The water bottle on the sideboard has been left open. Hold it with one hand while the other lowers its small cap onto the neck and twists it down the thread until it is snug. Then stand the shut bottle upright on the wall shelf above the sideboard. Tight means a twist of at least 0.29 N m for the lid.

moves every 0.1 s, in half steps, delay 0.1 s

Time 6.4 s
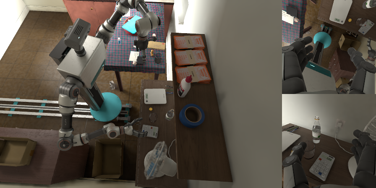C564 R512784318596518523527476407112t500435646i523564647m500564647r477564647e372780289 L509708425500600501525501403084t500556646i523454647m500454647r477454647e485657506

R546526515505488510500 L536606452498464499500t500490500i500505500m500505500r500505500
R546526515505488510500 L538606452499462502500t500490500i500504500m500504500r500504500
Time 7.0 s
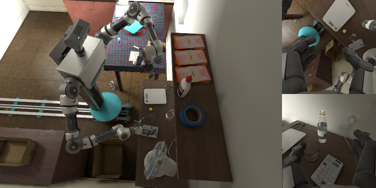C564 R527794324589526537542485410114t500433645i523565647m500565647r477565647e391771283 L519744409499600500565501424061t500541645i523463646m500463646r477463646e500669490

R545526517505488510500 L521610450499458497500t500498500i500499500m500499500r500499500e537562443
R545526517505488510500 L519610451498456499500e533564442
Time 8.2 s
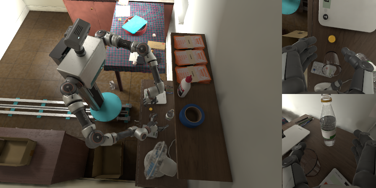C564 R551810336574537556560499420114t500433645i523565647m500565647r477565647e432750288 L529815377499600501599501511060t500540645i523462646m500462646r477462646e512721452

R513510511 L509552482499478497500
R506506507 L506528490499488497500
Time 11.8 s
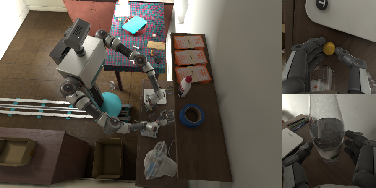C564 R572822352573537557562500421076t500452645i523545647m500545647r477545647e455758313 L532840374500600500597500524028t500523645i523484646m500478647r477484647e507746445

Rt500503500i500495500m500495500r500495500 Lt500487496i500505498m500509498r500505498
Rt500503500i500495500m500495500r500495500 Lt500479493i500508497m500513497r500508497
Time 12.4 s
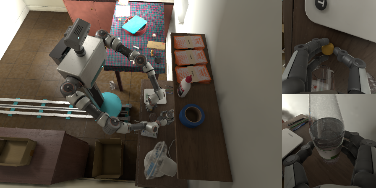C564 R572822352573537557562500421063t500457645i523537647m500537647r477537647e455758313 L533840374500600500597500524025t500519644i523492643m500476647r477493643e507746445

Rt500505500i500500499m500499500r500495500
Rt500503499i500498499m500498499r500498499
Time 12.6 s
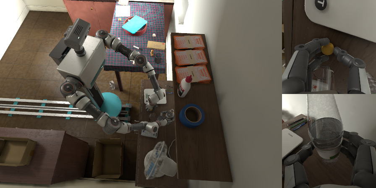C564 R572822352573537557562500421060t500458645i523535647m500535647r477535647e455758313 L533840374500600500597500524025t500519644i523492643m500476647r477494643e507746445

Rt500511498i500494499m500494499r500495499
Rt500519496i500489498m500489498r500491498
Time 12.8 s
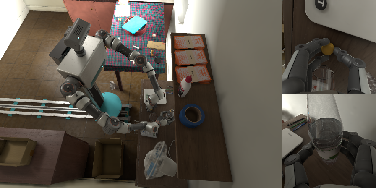C564 R572822352573537557562500421059t500459645i523536646m500535647r477535647e455758313 L533840374500600500597500524025t500519644i523492644m500476647r477494643e507746445

R496490500t500522496i500488498m500488498r500489498 L498492499
R489470502t500522496i500487498m500487498r500487498 L498464499
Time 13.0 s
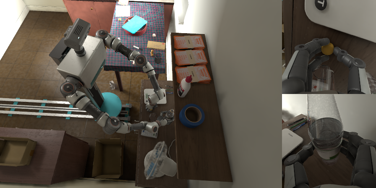C564 R572822352573538557562500421055t500461645i523534646m500534647r477534646e455758312 L533840374500600500597500524025t500518644i523492644m500475647r477494643e507745445

R483444504500498500500t500522496i500487498m500487498r500487498 L498432499501496498500i500503499m500523493r500501500
R476426508 L497408501501490498500
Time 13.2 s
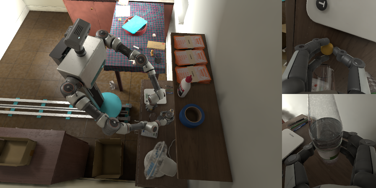C564 R571820352573538557562501421053t500462645i523533646m500533646r477533646e454757310 L533837374500600500597500524025t500517644i523492644m500474648r477494643e508743445

R468418511 L497394503500484500500i500504499m500525492r500502500
R463416512500498500500 L492386503499478502500
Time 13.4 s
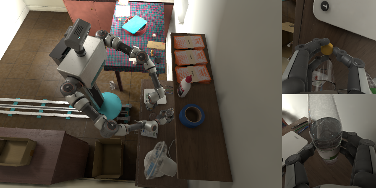C564 R569812353572538558562500422052t500463645i523532646m500532647r477532646e451752305 L533827374501600500596499528025t500517644i523492644m500474648r477495643e510735447

R454418513500496500500 L483384511501474503500
R441426514502494501500 L470384516502472501500
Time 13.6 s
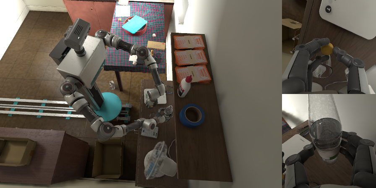C564 R565803354572538558562500422051t500463645i523532646m500532647r477532646e447747299 L532815375501600500593500535025t500517644i523493644m500474648r477495643e512727450

R425442516503494499500 L461386524500470500500
R414460516501494498500 L455388528499470502500
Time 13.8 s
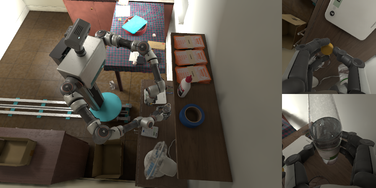C564 R559795355571538559564501423051t500463645i523532646m500532647r477532646e442743293 L529802376501600500589499545025t500517644i523493644m500474648r477496643e513717454

R406478515500494500500 L452390529501470503500e491412539
R406490515502494501500 L452392529501470503500
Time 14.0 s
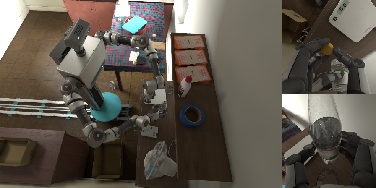C564 R549790357570538560565500424051t500463645i523532646m500532647r477532646e434743288 L524789379501600499583500555025t500517644i523493644m500474648r477496643e513707459

R406500517502494501500 L452394529501468503500
R406502522502492501500 L452392529501468503500
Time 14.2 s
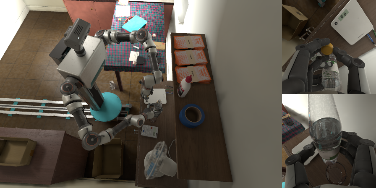C564 R539789359569538561566500425051t500463645i523532646m500532647r477532646e426745284 L519777383501600499576500565025t500517644i523493644m500474648r477496643e511697463

R408500529 L453392527501468503500
R413500537501494498500 L453392523502466501500
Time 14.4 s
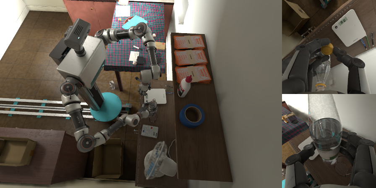C564 R526789362568538563568501427051t500463645i523532646m500532647r477532646e414749280 L513762387501600499566500576025t500517644i523493644m500474648r477496643e508685470

R423500543 L461408500502464501500
R436500544502496501500 L476438467501462503500
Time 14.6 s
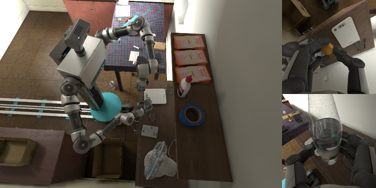C564 R516789366567538564569500428051t500463645i523532646m500532647r477532646e408754279 L508751389501600499555500584025t500517644i523493644m500474648r477496643e504678471

R451502537502496501500e480520501 L490468447501466503500
R463502531 L503490443502474501500
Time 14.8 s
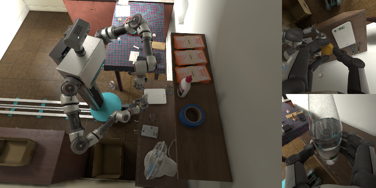C564 R511789370566538565570500428051t500463645i523532646m500532647r477532646e407756279 L506746386501600500545500589025t500517644i523493644m500474648r477496643e503677468

R475500520 L506502457500482500500
R489498511 L501502481t500486495
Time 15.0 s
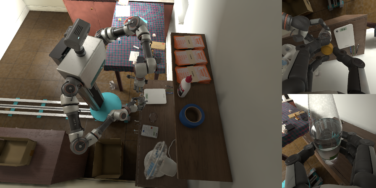C564 R506789374566537565570501429051t500463645i523532646m500532647r477532646e404759280 L506745378500600501534499594025t500517644i523493644m500474648r477496643e500678460

hold
hold
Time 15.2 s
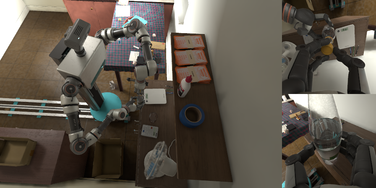C564 R505789375566537565570501429051t500463645i523532646m500532647r477532646e404759280 L506745376500600501532499595025t500517644i523493644m500474648r477496643e500678459

hold
L504516501
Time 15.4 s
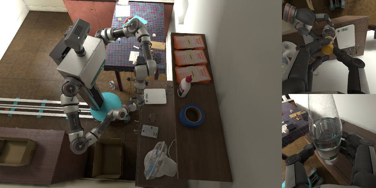C564 R505789375566537566571501429051t500463645i523532646m500532647r477532646e404759280 L506745377500600500532500595025t500518644i523493644m500475648r477496643e500678459

R498498499 L505532504
L504536506498502499500
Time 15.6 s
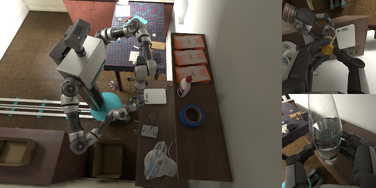C564 R505789375566537566571501429051t500463645i523532646m500532647r477532646e405759280 L506746377500600500532500595025t500518644i523494644m500475648r477496643e501678460

L502536505
L501532503t500484494i500503499m500525491
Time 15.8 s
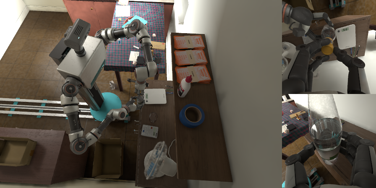C564 R505789375566537566571501429051t500463645i523532646m500532647r477532646e404759280 L507750377500600500533500594025t500518644i523494644m500475648r477496643e502680460

L500526500
L500520500
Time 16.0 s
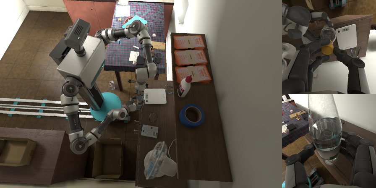C564 R505789375565537566571501429051t500463645i523532646m500532647r477532646e404759280 L507754378500600500533500594025t500518644i523494644m500475648r477496643e503682460

L500514500
hold
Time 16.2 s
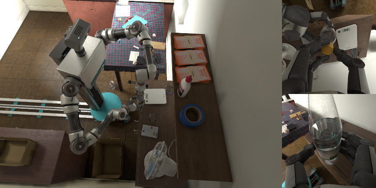C564 R505789375565537566571501429051t500463645i523532646m500532647r477532646e404759280 L507756377500600500533500594025t500518645i523494643m500475648r477496643e503682460

hold
hold
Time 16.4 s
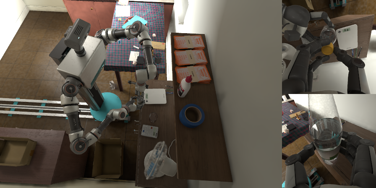C564 R505789375565537566571501429051t500463645i523532646m500532647r477532647e404759280 L507757377500600499533501594025t500518645i523494643m500476647r477496643e503683460

L501504503500516500500t500479491i500503498m500527490r500503498
L503504503500536500500t500472486i500507496m500531488r500507497
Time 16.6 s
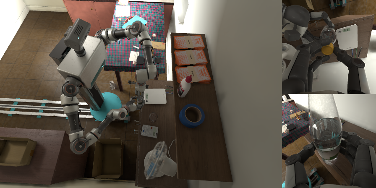C564 R505789375565537566571501429051t500463645i523532646m500532647r477532647e405759280 L507757377500600499533501594025t500518645i523494643m500476647r477496643e503683460

L504502501503558499500t500471485i500508496m500531487e507512498
L504502500503576499500t500471485m500533487r500505498
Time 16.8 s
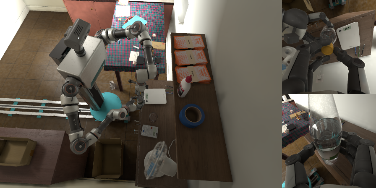C564 R505789375565537566571501429051t500463645i523532646m500532647r477532646e404759280 L507757378500600499545501589025t500518645i523495642m500475647r477498642e504684461

L503504497501590498500i500505498m500535486
L503504497501600498500t500473486
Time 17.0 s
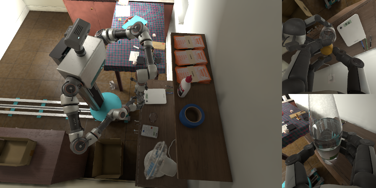C564 R506789375565537566571501429051t500463645i523532646m500532647r477532647e405759280 L508757378500600499568501573024t500516644i523498642m500474647r477502640e505686461

L503502497501604498500i500503499
L501502496501606496500
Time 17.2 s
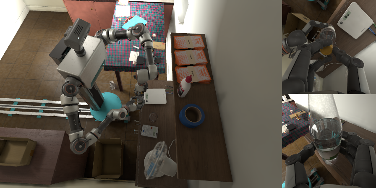C564 R506789375565537566571501429051t500463645i523532646m500532647r477532647e405759280 L508757377500600499590501543024t500515644i523498641m500474648r477503640e507688461

L501504496501606496500e504516491
L500502496501604496500
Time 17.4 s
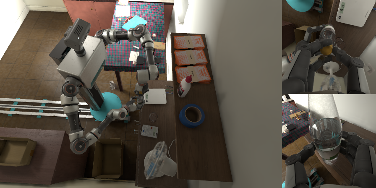C564 R506789375566537566571501429051t500463645i523532646m500532647r477532647e405759280 L508757377499600499600501494024t500515644i523498642m500474648r477503640e508692460

L498502495501604498500
L498502495501604498500
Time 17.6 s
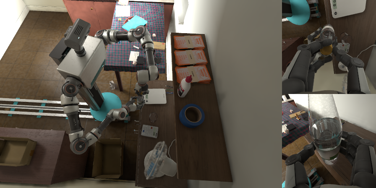C564 R506789375566537566571501429051t500463645i523532646m500532647r477532647e405759280 L508757376499600499594500465024t500515644i523498642m500473648r477503640e508693460

L498502495500604496500
L495502496499606497500t500474486m500537485
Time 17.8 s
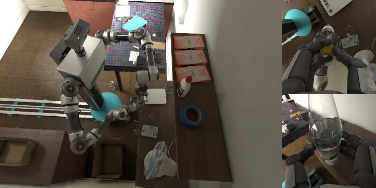C564 R505789375566537566571501429051t500463645i523532646m500532647r477532647e404759280 L508757376499600500573501432024t500515644i523498642m500473648r477503640e509695459

L494502498499606497500
L494502498499604497500
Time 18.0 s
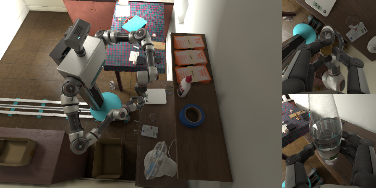C564 R506789375566537566571501429051t500463645i523532646m500532647r477532647e405759280 L507757375499600500541500409024t500515644i523498642m500473648r477503640e510697459

L494502500499604497500e504508501
L493502502498606499500
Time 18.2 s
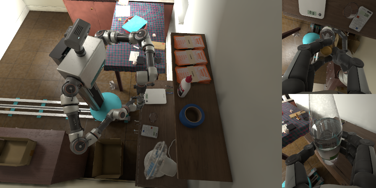C564 R505789375565538566571501429051t500463645i523532646m500532647r477532647e404759280 L507757375500600500502500400024t500515644i523498642m500473648r477503640e510699458

L493502502498606499500i500502500
L495502502498604499500
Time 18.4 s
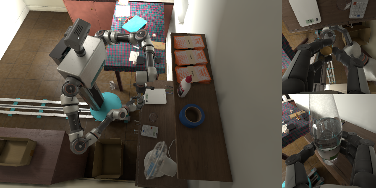C564 R505789375565538566571501429051t500463645i523532646m500532647r477532647e404759280 L506757375500600500463500407024t500515644i523498642m500473648r477503640e511700458

L497502503498604499500
L497502503498606499500
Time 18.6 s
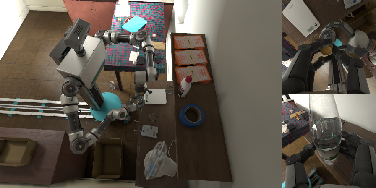C564 R505789375565538566571501429051t500463645i523532646m500532647r477532647e404759280 L506757376500600500430500428024t500515644i523498642m500473648r477503640e511701459

L496502505500606500500
L498502506500602500500
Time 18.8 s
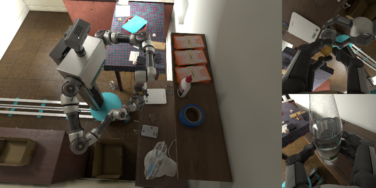C564 R505789375565538566571501429051t500463645i523532646m500532647r477532647e404759280 L506757376501600500408501461024t500515644i523498643m500474648r477503640e512703459

L498502506499592502500e504508506
L500502504499582502500
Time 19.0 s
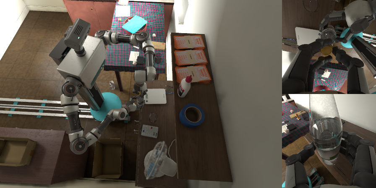C564 R505789375565537566571501429051t500463645i523532646m500532647r477532647e404759280 L505758377501600500400501499024t500515644i523498643m500474648r477503640e513705460

L500502504500570500500
L501502503502560501500
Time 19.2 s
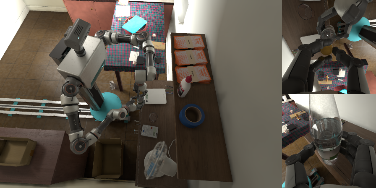C564 R505789375565537566571501429051t500463645i523532646m500532647r477532647e404759280 L505758377501600499405501530024t500515644i523498643m500474648r477503640e513705460

L499500502502552501500
L499502502500542500500i500501500m500538484
